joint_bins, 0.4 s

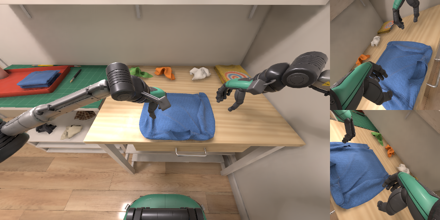R joints 78 81 -65 126 -105 59 -158, 478 -242 136, 0 0 -100, 91 42 0, 41, tips 15 19 124, 21 75 126, 4 75 126, -13 76 121, -27 77 109. L joints 72 42 -64 127 51 -80 43, 450 28 118, 0 0 -100, -84 54 0, 39, tips 15 -20 124, 21 -73 125, 4 -74 125, -12 -74 122, -28 -76 109. Torso joints 191. Base. Head 0 38. Camera 168 0 454, 66 0 -75, 0 -100 0

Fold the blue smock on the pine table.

128 128 128 128 128 128 128 109 128 128 128 128 128 128 128 128 128 128 128 128 128 128 128 134 88 108 115 108 118 146 100 128 128 128 128 128 128 128 128 128 128 128 128 128 128 128 128 128 128 128 128 128
